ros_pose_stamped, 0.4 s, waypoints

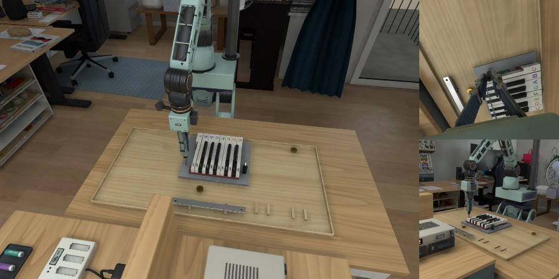R 499 24 108, 0 0 -100, -100 1 0, 16. Base. Camera 1160 209 779, -73 -10 -68, -15 99 0
pose: {position: {x: 0.4990, y: 0.0239, z: 0.1077}, orientation: {x: 0.703, y: -0.711, z: -0.003, w: 0.000}}
gripper: {position: 0.0157}
base: {forward: 0.0000, left: 0.0000, turn_left: 0.000}

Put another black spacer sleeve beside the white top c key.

pose: {position: {x: 0.4990, y: 0.0239, z: 0.0967}, orientation: {x: 0.706, y: -0.708, z: -0.001, w: 0.001}}
gripper: {position: 0.0007}
base: {forward: 0.0000, left: 0.0003, turn_left: 0.000}
